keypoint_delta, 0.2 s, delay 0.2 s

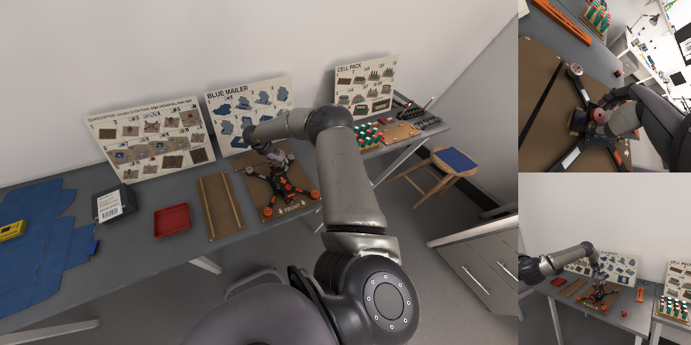R 74 591 453, 0 100 1, 100 0 -8, 32, tips 13 17 104, 20 61 106, 5 61 105, -8 34 55. Base. Head -22 55. Camera 665, 0 82 57, 100 0 0

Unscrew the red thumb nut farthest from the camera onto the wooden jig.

R498500499532501546468500448t500500500i500500500m500501500r500500500 B500500500
